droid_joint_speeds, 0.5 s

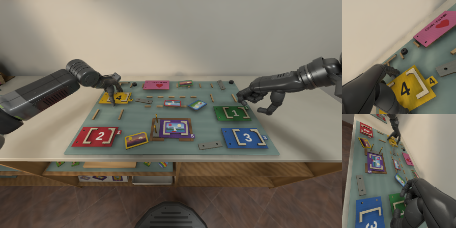R joints 109 74 -73 115 107 -74 -7, 455 -266 146, -1 0 -100, 64 77 0, 18, tips 17 24 106, 17 70 108, 6 44 74, -10 40 66, -21 39 59. L joints 97 50 -81 85 63 -64 39, 663 292 23, 1 0 -100, -100 0 -1, 94, tips 15 10 124, 24 -104 125, 6 -95 125, -10 -40 66, -21 -39 59. Torso joints 149. Base. Head 0 36. Camera 189 0 421, 66 0 -75, 0 -100 0

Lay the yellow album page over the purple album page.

[0.00, 0.00, 0.00, 0.00, 0.00, 0.00, 0.00, 0.80, 0.000, 0.000, 0.000, 0.000, 0.000, 0.000, 0.000, 0.000, 0.000, 0.000, 0.000, 0.000, 0.000, 0.000, 0.000, 0.00, 0.00, 0.00, 0.00, 0.00, 0.00, 0.00, 0.25, 0.000, -0.034, 0.007, 0.000, 0.014, 0.004, 0.000, 0.019, -0.001, 0.000, 0.000, -0.011, 0.001, -0.002, -0.009, 0.000, 0.000, 0.000, 0.000, 0.00, 0.00]
